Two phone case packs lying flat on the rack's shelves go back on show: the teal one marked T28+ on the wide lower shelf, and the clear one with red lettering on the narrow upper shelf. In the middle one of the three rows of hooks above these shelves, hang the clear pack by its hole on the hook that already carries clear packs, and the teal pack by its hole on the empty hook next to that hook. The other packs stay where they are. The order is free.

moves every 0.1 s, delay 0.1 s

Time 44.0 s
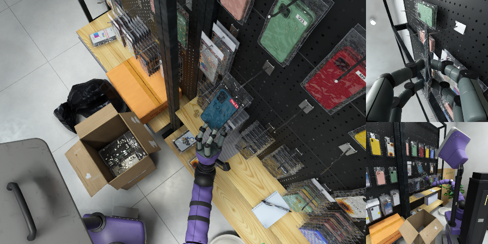C573 R525711313507419558571545554004t519491646i518511645m482510646r482490646e499747197

hold
R500499500
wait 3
R501500500
R502501501
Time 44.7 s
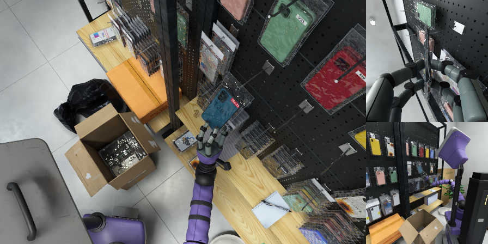C573 R525711313507419558571545554004t519491646i518511645m482510646r482490646e500747197

R504502503
R505502505
R508501507
R510500508
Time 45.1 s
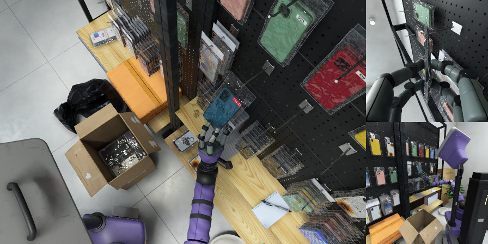C573 R527712314507419558571545554004t519491646i518511645m482510646r482490646e501749199

R510500508
R508500507
R505500504
R502499502t500520489i500472484m500467479r500530482
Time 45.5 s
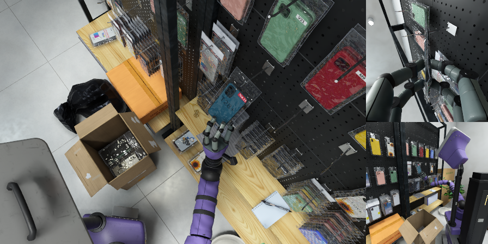C573 R531712318507419558571545554004t519491646i518511645m482510646r482490646e502751203

R501499501t500507497i500490496m500488495r500511496
Rt500499500i500501500m500500501r500500501
Rt500499500m500501500r500499500
Rt500499500i500502500m500502500r500499499
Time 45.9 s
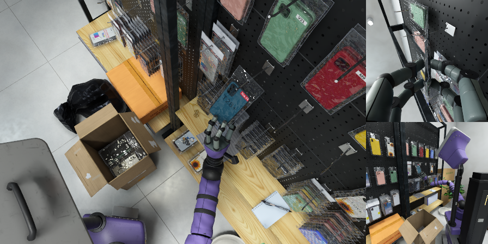C573 R532712318507419558571545554007t519489646i518512645m482511647r482488647e502752203

Rt500498499i500502500m500502499r500499499
Rt500494499i500506500m500507499r500495499
Rt500488500i500513500m500514499r500488500
Rt500489501i500511501m500512500
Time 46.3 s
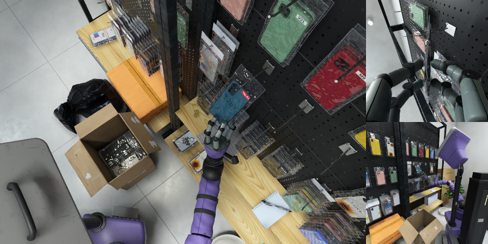C573 R532712318507419558571545554011t519487646i518514646m482513647r482487646e502752203

Ri500506501m500507501r500492501
hold
hold
Rt500499500
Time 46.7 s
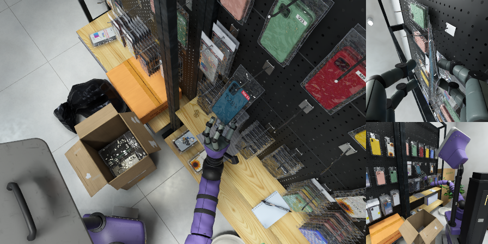C573 R532712318507419558571545554033t519476647i518525646m482525647r482475646e502752203

hold
hold
R497506498
R494514495
R492520493
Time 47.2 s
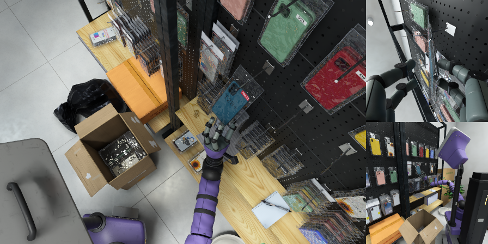C573 R531713318507419558571545554034t519475647i518525646m482525647r482475647e503752203

R489523491
R483523487498501503500
R476521482495501507500
R471516478493501510500
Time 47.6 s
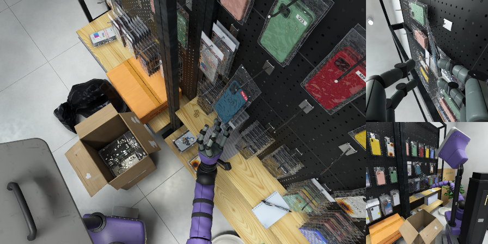C573 R528722315508419559570546554034t519475647i518525646m482525647r482475647e504752198

R469512476492502512500
R471510478493502512500e477473474
R475509482494501510500
R482506487495501507500
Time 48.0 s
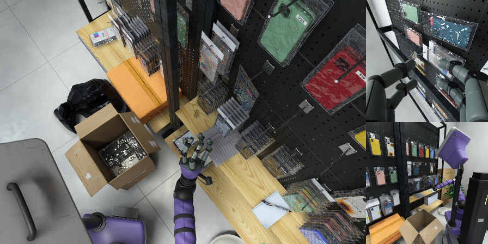C573 R514730304524430567561565545034t519475647i518525646m482525647r482475647e495742185

R488504491497501505500
R493502495
R498500499
hold
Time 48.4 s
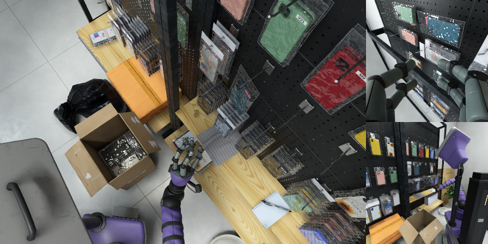C573 R508732299530436570556572541034t519475647i518525646m482525647r482475647e490737180

hold
hold
hold
R500500500499500500500
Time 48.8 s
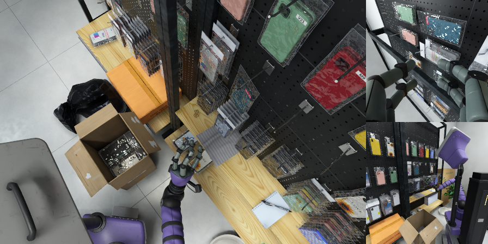C573 R508732300530436570557571541034t519475647i518525646m482525647r482475647e490737180

hold
hold
hold
R500499500
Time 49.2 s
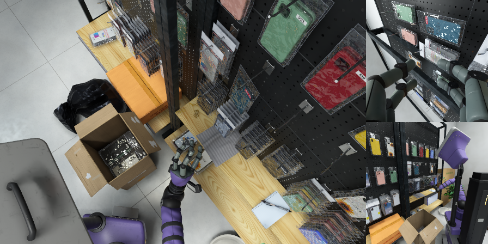C573 R508732300530436571557572541034t519475647i518525646m482525647r482475647e490737180

hold
hold
hold
hold
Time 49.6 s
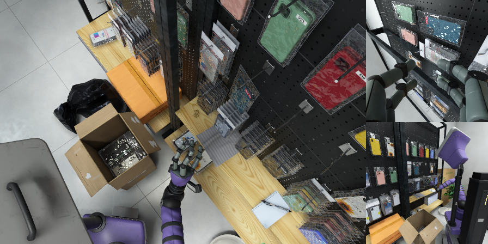C573 R508732300530436571557572541034t519475647i518525646m482525647r482475647e490737180

hold
hold
hold
hold
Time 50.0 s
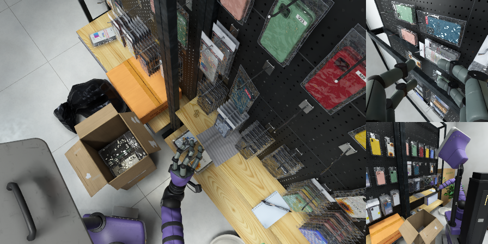C573 R508732300530436571557572541034t519475647i518525646m482525647r482475647e490737180

done
